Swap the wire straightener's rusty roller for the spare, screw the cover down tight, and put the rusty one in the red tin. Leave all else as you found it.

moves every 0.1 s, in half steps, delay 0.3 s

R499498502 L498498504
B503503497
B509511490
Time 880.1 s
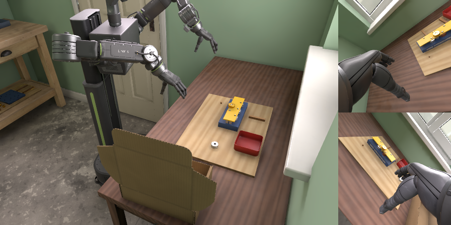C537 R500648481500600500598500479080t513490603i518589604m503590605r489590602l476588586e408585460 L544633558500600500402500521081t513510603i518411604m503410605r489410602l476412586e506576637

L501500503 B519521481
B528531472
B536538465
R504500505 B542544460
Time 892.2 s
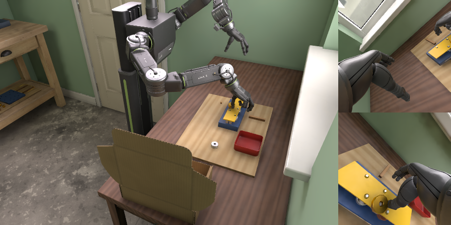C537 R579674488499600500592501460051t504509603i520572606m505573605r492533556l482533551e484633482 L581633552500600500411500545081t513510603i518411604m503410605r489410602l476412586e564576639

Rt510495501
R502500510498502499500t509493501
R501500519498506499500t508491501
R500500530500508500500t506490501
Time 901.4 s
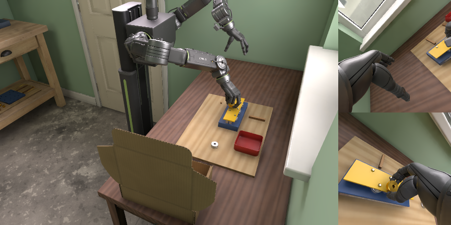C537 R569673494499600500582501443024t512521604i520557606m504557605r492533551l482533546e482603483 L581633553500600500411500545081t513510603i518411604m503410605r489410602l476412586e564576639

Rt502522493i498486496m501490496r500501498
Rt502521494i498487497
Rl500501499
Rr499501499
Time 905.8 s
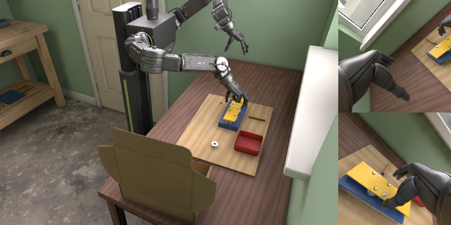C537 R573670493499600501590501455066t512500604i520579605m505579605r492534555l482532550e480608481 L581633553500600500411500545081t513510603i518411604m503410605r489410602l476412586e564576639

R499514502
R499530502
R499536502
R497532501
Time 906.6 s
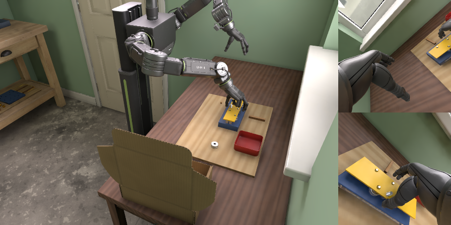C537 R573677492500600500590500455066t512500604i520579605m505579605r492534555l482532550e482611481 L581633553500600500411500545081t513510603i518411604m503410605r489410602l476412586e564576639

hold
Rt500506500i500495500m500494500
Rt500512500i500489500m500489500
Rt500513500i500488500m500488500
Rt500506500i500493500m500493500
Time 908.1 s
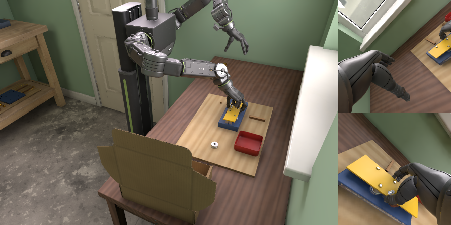C537 R573678492500600500589500455046t513509605i520568606m506568605r492534551l483533546e482612481 L581633553500600500411500545081t513510603i518411604m503410605r489410602l476412586e564576639

R499496502r500500498l500501498e505492503
R498488504
R498478504
R498468504
R496464503m499485496r499501499l500501499
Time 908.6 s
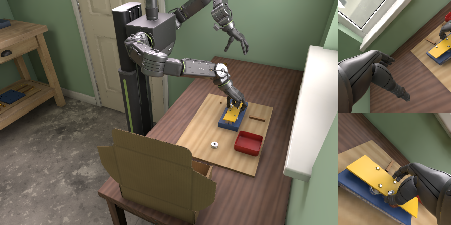C537 R573677492500600500589500455046t512509605i520568606m506568605r492534549l482533544e482612481 L581633553500600500411500545081t513510603i518411604m503410605r489410602l476412586e564576639

R496462503
R508464497
R525472486
R547492471r500501499
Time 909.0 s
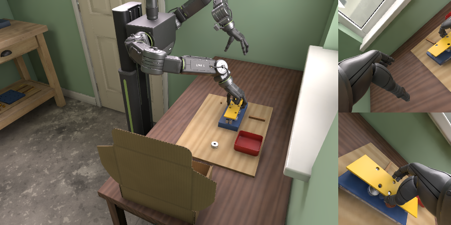C537 R572672492500600500589500455046t512510605i520568606m505569605r491534548l482535543e481609481 L581633553500600500411500545081t513510603i518411604m503410605r489410602l476412586e564576639

R565518457e559516522
R575540451e571526528
R577550452
R568550457
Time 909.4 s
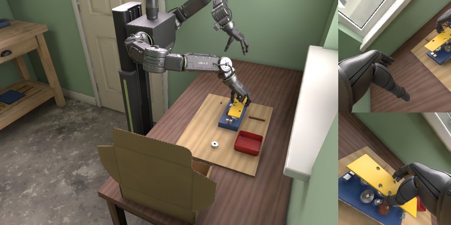C537 R578669489500600500590500455046t512510605i520568606m505569605r491535547l482535542e483608482 L581633553500600500411500545081t513510603i518411604m503410605r489410602l476412586e564576639

R554542465
R534530477
R517514489
hold
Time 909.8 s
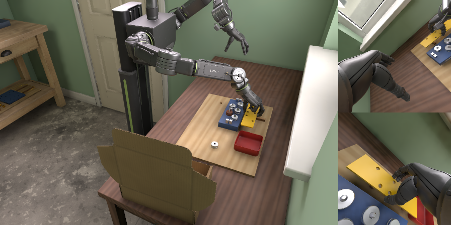C537 R590678481499600501590501456046t512510605i520568606m505569605r491535547l482535542e495614487 L581633553500600500411500545081t513510603i518411604m503410605r489410602l476412586e564576639

R499498502498498499500
hold
hold
R499498502
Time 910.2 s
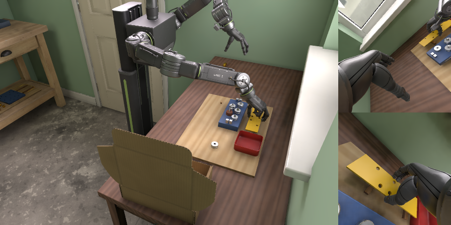C537 R594681478500600500590500456046t512510605i520568606m505569605r491535547l482535542e500617490 L581633553500600500411500545081t513510603i518411604m503410605r489410602l476412586e564576639

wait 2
R498510504496502498500
R498520504494502499500
R498526504
R499522502
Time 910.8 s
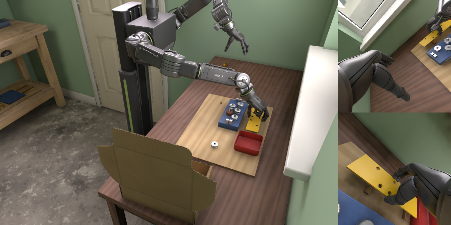C537 R594681478500600500590500456046t512510605i520568606m505569605r491535547l482535542e500618490 L581633553500600500411500545081t513510603i518411604m503410605r489410602l476412586e564576639

R499516502497500501500
R498510504t502524495i499489498m500488497r500501500
Rt501508500i500496500m500496500r500501500
Rt500499500i500501500m500501500r500499500
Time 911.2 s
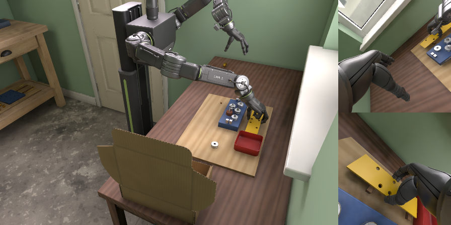C537 R594685478500600497590499455046t512510605i520568606m505569605r491535547l482535542e500619490 L581633553500600500411500545081t513510603i518411604m503410605r489410602l476412586e564576639

Rt500499500i500501500m500501500r500499500
Rt500499500i500502500m500502500
Rt500498500i500502500m500502500
R499498502t500494500i500505500m500505500r500500501l500500501
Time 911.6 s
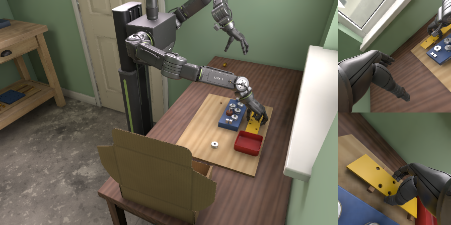C537 R594686478500600496590499456049t512508605i520570606m505570606r492535547l482535542e501620490 L581633553500600500411500545081t513510603i518411604m503410605r489410602l476412586e564576639

Rt500492500i500508500m500508500r500499503l500499503
Rt500494500i500505500m500505500r500499506l500498505
Rt500498500l500499503
hold
Rr500500502l500500501
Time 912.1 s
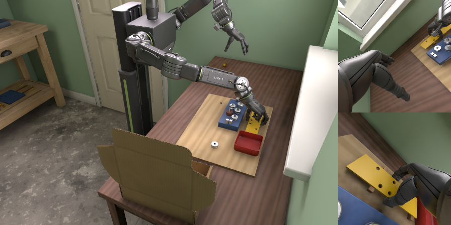C537 R594686478500600497590499456060t512502605i520575606m506575606r492535548l482535543e501620490 L581633553500600500411500545081t513510603i518411604m503410605r489410602l476412586e564576639

Rt501501500r500500502
hold
Rr500500502l501500501
Rr500500501l501500501
R496494503t500502500i500498500m500498500l501500502
R495468502504500500500t500507500i500493500m500492500
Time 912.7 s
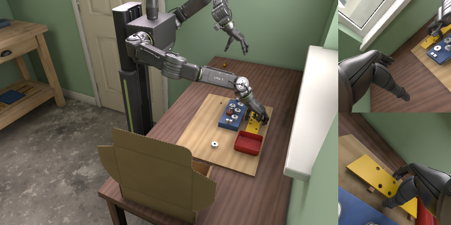C537 R594686478500600497590499456064t513501605i520577606m506578606r492534555l482533548e501620490 L581633553500600500411500545081t513510603i518411604m503410605r489410602l476412586e564576639

R486440506507500499500t500511500i500489500m500489500e481468490
R456422515t500504500i500499500m500498499e455452474
R420426528t500514499i499494500m500494499r500500498l500500499e426446461
R391444540t500501500i500497500m500497500r500500501l500500501e400454454
R377466544502500501500t500504500i500496500m500496500r500500501l500500501e398472458
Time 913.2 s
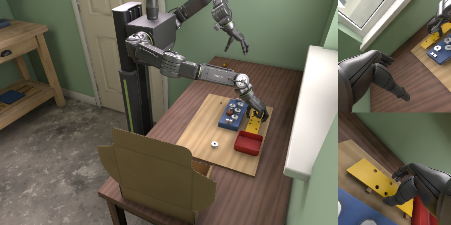C537 R593681479500600499590500456048t513509605i520569606m505569606r492534555l482533550e499618489 L581633553500600500411500545081t513510603i518411604m503410605r489410602l476412586e564576639

R386490542t500498500m500499500r500500501e405486466
R407504535
R441508523
hold
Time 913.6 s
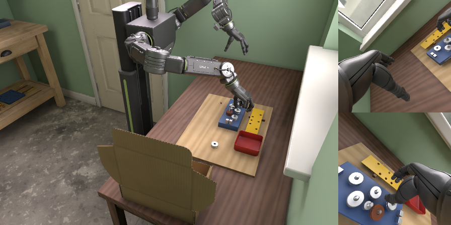C537 R575672485501600499589499455040t513513605i520566606m505566605r492534556l482533550e484610482 L581633553500600500411500545081t513510603i518411604m503410605r489410602l476412586e564576639

hold
hold
hold
R498518504
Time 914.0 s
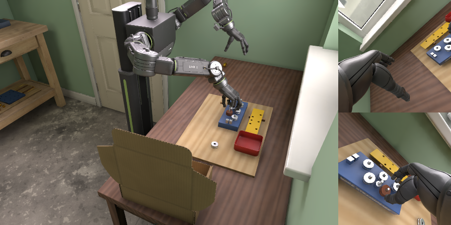C537 R566673488500600500590500455041t513513605i520566606m505566605r492534556l482533550e474609479 L581633553500600500411500545081t513510603i518411604m503410605r489410602l476412586e564576639

R498534504
R498542504
R499534502
R497522501
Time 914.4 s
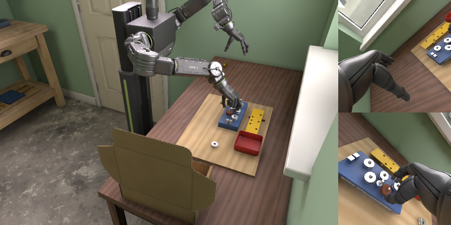C537 R566674488500600500590500455041t513513605i520566606m505566605r492534556l482533550e474610479 L581633553500600500411500545081t513510603i518411604m503410605r489410602l476412586e564576639

R497512501
hold
hold
hold
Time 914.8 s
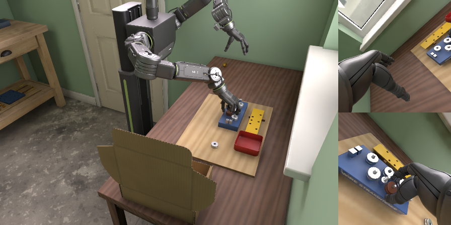C537 R566680488500600500590500456040t513513605i520566606m505566605r492534556l482533550e475613479 L581633553500600500411500545081t513510603i518411604m503410605r489410602l476412586e564576639

Rt500505500i500494500m500495500
hold
Ri500494500m500495500
Rt500504500i500494500m500495500
Rt500504500i500494500m500495500
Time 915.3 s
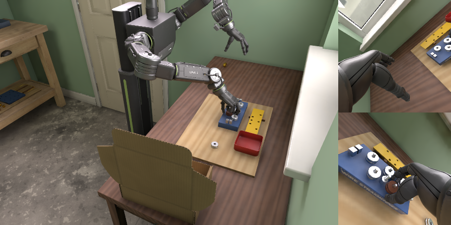C537 R566681488500600500590500455034t513516605i520562606m506562605r492534556l482533550e475613479 L581633553500600500411500545081t513510603i518411604m503410605r489410602l476412586e564576639

Rt500504500i500493500m500495500
Rt499500500i500498499m500495500
Rt500508498i499494498m500497499r500500499l500500499
Rt501517495i498491497m499494497r500500497l500500498
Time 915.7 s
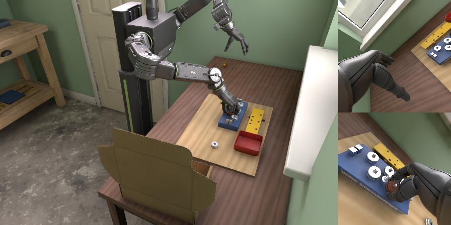C537 R566681488500600500590500455026t513519605i520557606m506558605r492534556l482533550e475613479 L581633553500600500411500545081t513510603i518411604m503410605r489410602l476412586e564576639

Rt502524492i498487496m499491495
Rt502519495i498489497m499492497l501500498
Ri499488497m500491497r500500498l501500498
R499498502r500500498
Rt502519494r500500498l500500498
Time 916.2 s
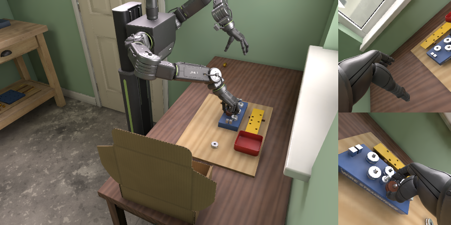C537 R566681488500600500590500456023t513521604i520556605m505557605r492534553l482533548e475613479 L581633553500600500411500545081t513510603i518411604m503410605r489410602l476412586e564576639

hold
Rt502521493i497488496m499490496r500500498l500500498
R498494504r500500498
R498484504t502521493i498487496r500500498l500500498
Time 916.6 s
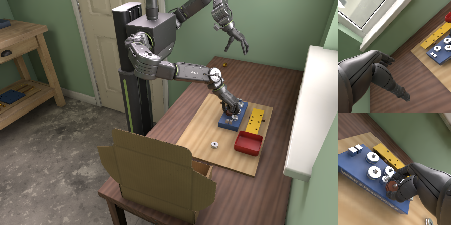C537 R566681488500600500590500455023t513521604i521556606m505557605r492534551l483533546e475613479 L581633553500600500411500545081t513510603i518411604m503410605r489410602l476412586e564576639

R499474502r500501498l500501498
R499464502
R499458502
R498454504e496478503
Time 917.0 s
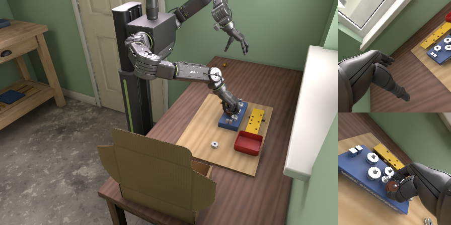C537 R566679488500600500590500455022t513521604i520556606m505557605r492533549l482533544e475613479 L581633553500600500411500545081t513510603i518411604m503410605r489410602l476412586e564576639

R502456488r499501499l500501500
R507464461
R516478427
R522496398
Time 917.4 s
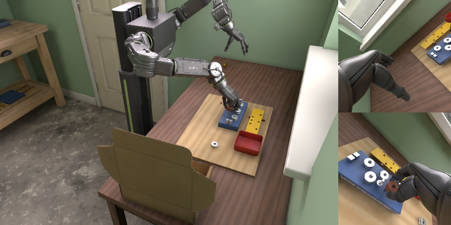C537 R565673488500600500590500455022t513521604i521556606m505557605r492534548l482534543e473610479 L581633553500600500411500545081t513510603i518411604m503410605r489410602l476412586e564576639

R526512382
R528520374
R528524374e545526510
R527526376
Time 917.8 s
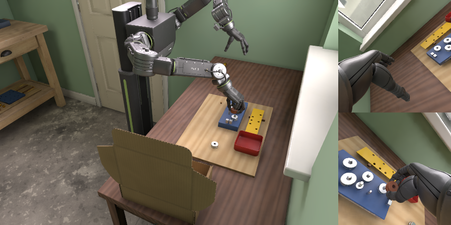C537 R568670475500600501590501456022t513521604i521556606m505557605r491535547l482535543e473609479 L581633553500600500411500545081t513510603i518411604m503410605r489410602l476412586e564576639

R523524388
R520522406
R513514437
R506508467
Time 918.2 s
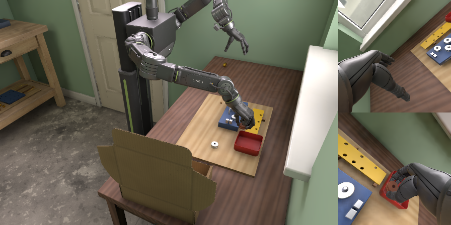C537 R574675451499600501590501456022t513521604i521556606m505557605r491535547l482535543e482616481 L581633553500600500411500545081t513510603i518411604m503410605r489410602l476412586e564576639

hold
hold
hold
hold
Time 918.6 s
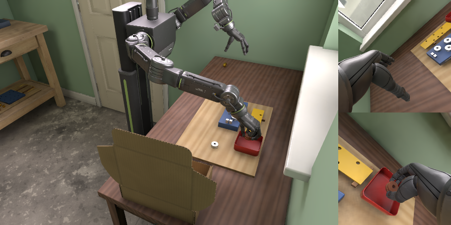C537 R576677442500600501590501456022t513521604i521556606m505557605r491535547l482535543e487620483 L581633553500600500411500545081t513510603i518411604m503410605r489410602l476412586e564576639

R498516504
R497532505
R497544505
R497540505
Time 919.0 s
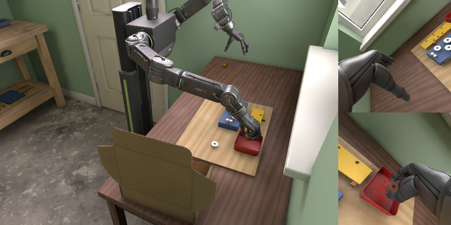C537 R576677442500600500590500456022t513521604i521556606m505557605r491535547l482535543e488620483 L581633553500600500411500545081t513510603i518411604m503410605r489410602l476412586e564576639

R498532504
R498520504
R498512504i497486495m500490496r500501500
Rt502516495i498490497m500492497
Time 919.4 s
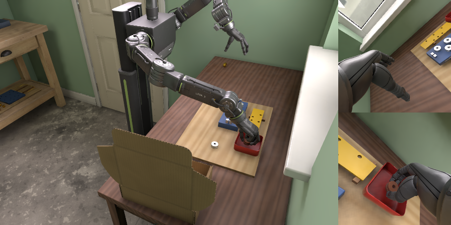C537 R576685442500600500590500455022t513521604i521556606m505557605r491535547l482535543e488623483 L581633553500600500411500545081t513510603i518411604m503410605r489410602l476412586e564576639

R498500504t501506499i499496499m500497499
Rt500499500i501501500m500501500r500499500
Ri501502500m500502500
Rt500499500i500502500m500502500
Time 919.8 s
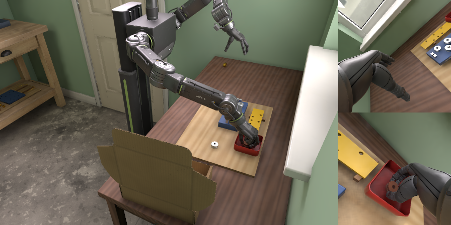C537 R576687442500600500590500456023t513520604i520555605m505556605r491536547l482535543e489625483 L581633553500600500411500545081t513510603i518411604m503410605r489410602l476412586e564576639

Rt500499500i500502500m500503500
Rt500495500i500507500m500505500r500500501l500499501
Ri500507500m500505500l500500502
Rt500497500i499505500r500499505l500499504
Rr500499504l500499502
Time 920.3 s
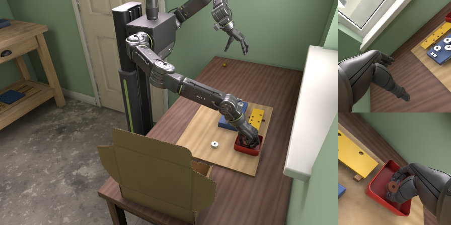C537 R576687442500600500590500455028t512518604i521559606m505560605r491535547l482535543e489625483 L581633553500600500411500545081t513510603i518411604m503410605r489410602l476412586e564576639

Ri499500500l501498503
Rr500500502l501499503
Rl501499503
Rr500500502
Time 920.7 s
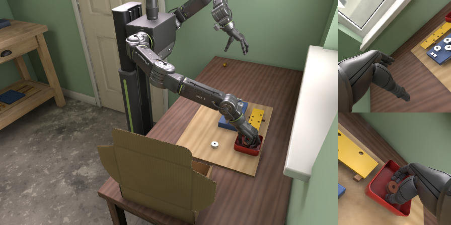C537 R576687442500600500590500455037t512514604i520565606m505564605r491534552l482533547e489625483 L581633553500600500411500545081t513510603i518411604m503410605r489410602l476412586e564576639

Rr500500502l500500501
hold
R498494504t500498500i500502500m500503500
R498472504
R498446504e496472495
R486418504500502500500e480456492
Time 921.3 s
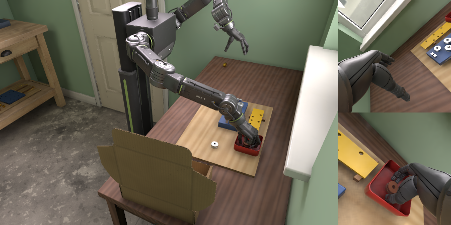C537 R576687442500600500590500455037t512514604i520564606m505564605r492534555l482533550e489625483 L581633553500600500411500545081t513510603i518411604m503410605r489410602l476412586e564576639

R470406505500504500500e463448485
R439416504500506500500e429450476
R412440504500506500500e406458473
R392476504500506500500
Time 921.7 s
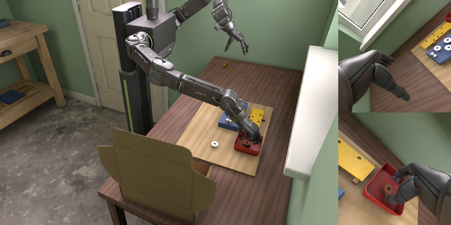C537 R575680442500600500589500455041t512513604i520566606m505567605r492534555l482533550e487621482 L581633553500600500411500545081t513510603i518411604m503410605r489410602l476412586e564576639

R385506503502506501500
R392536504502506501500
R403554503502506501500
R423562505502506501500
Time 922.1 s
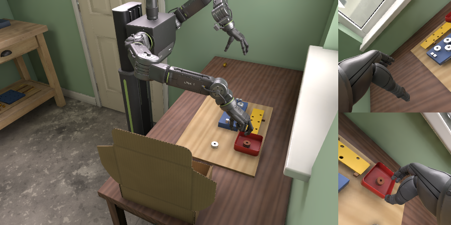C537 R560669442501600499588499452042t512512604i520566606m505567605r492534555l482533550e466613477 L581633553500600500411500545081t513510603i518411604m503410605r489410602l476412586e564576639

R444558504
R469538504
hold
hold
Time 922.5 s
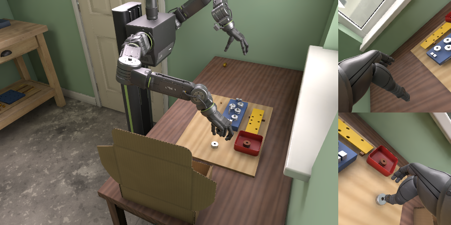C537 R544678442501600500586499448042t512512604i520566606m505567605r492534555l482533550e453618476 L581633553500600500411500545081t513510603i518411604m503410605r489410602l476412586e564576639

hold
R498498504
R498500504
R500514504
R500526504500502500500
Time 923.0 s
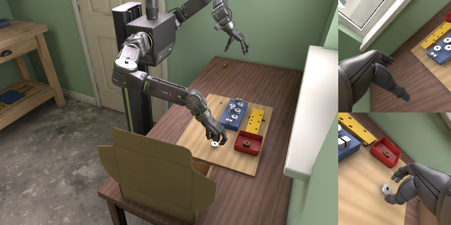C537 R542682443500600500585500448042t512512604i520566606m505567605r492534555l482533550e452618476 L581633553500600500411500545081t513510603i518411604m503410605r489410602l476412586e564576639

R501532503
R501526503
R501518503
R498508504
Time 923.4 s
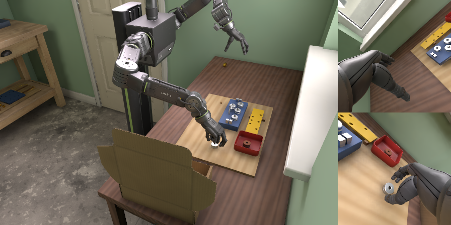C537 R542685443500600501585500447042t512512604i520566606m505567605r492534555l482533550e453619476 L581633553500600500411500545081t513510603i518411604m503410605r489410602l476412586e564576639

R498502504
hold
hold
Rt500503500i500497500m500498500
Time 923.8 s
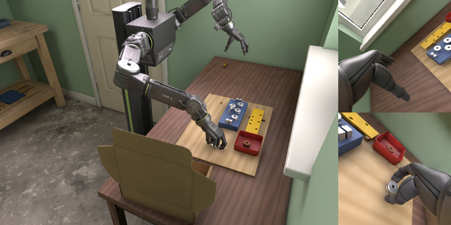C537 R542688443500600501585500447042t512512604i520566606m505567605r492534555l482533550e454620476 L581633553500600500411500545081t513510603i518411604m503410605r489410602l476412586e564576639

Rt500506500i500495500m500496500
Ri500494500m500496500
Rt500505500i500494500m500496500
Rt500504500i500494500m500496500
Rt500504500i500494500m500496500
Rt500504500m500496500
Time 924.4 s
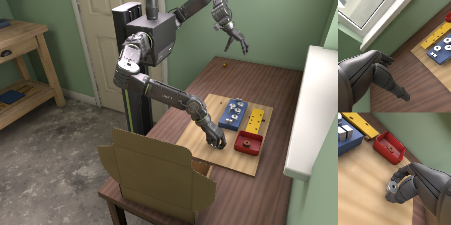C537 R542688443500600501585500447033t512517604i520562606m505564605r492534555l482533550e454620476 L581633553500600500411500545081t513510603i518411604m503410605r489410602l476412586e564576639

Rt500499500i500499499m500496500
Rm500496500
Rt501503499i500496499m501500500
Rt501513497i499493499m500498499r500500499l500500499
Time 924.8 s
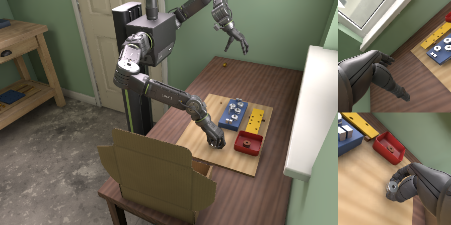C537 R542688443500600501585500447026t512520605i520557606m505559605r492534555l482533550e454620476 L581633553500600500411500545081t513510603i518411604m503410605r489410602l476412586e564576639

Rt502519495i499490498m500495498r500500497l501500498
Rm500494498
Ri498490497l501501498
Rm500493498r500500498l501500498
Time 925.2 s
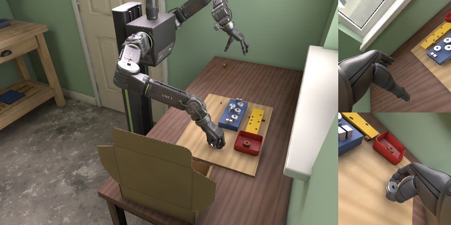C537 R542688443500600501585500447024t512520604i520556605m505558605r492534555l482533550e454620476 L581633553500600500411500545081t513510603i518411604m503410605r489410602l476412586e564576639

Rt502517495i498489497r500500498l500500498
Rr500500498l500500498
Rt502518495m500493497r500500498l500500498
R498494504t502519495r500500498
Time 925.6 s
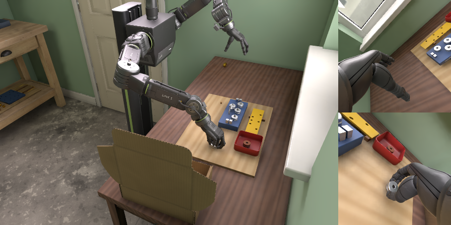C537 R542688443500600501585500447023t512521604i520556606m505557605r492534552l483533547e454620476 L581633553500600500411500545081t513510603i518411604m503410605r489410602l476412586e564576639

R503472508r500501498l500501498
R508448520500498500500t502520494i498488496
R524432549498496499500m500492497e506474501
R540434579499494502500r500501499l500501499
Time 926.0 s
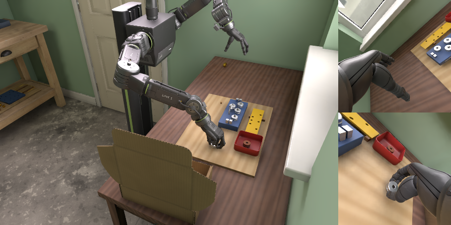C537 R542688443500600501585500447022t512521604i520556606m505557605r492533549l482533545e454620476 L581633553500600500411500545081t513510603i518411604m503410605r489410602l476412586e564576639

R552446604499494502500t503522493i498487496m499491497
R556458613500494500500
R559468617500494500500r500501499
R558474618500494500500
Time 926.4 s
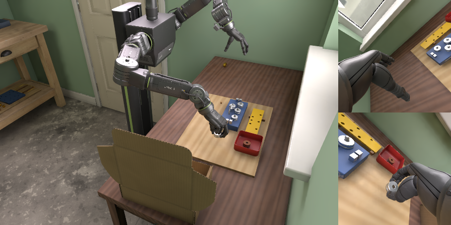C537 R548676454500600500586500450022t512522604i520555605m505557605r492535547l482535543e455616476 L581633553500600500411500545081t513510603i518411604m503410605r489410602l476412586e564576639

R558482618500494500500e568478508
R556488613500494500500e569478511
R546494597500494500500e561482512
R535500575e551492511
